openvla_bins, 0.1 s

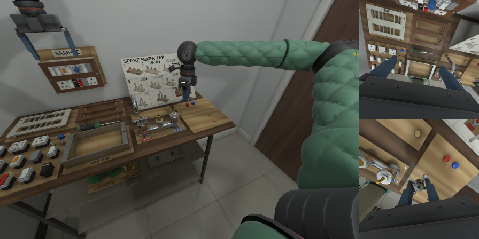R 34 -109 664, 0 78 63, 33 -59 74, 32. L -471 -248 499, 0 78 62, 92 -24 31, 110. Base. Head -23 38. Camera 1294, 0 -78 -62

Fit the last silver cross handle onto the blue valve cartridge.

118 134 114 128 128 128 47 128 128 128 128 128 128 255 128 128 128 128 128
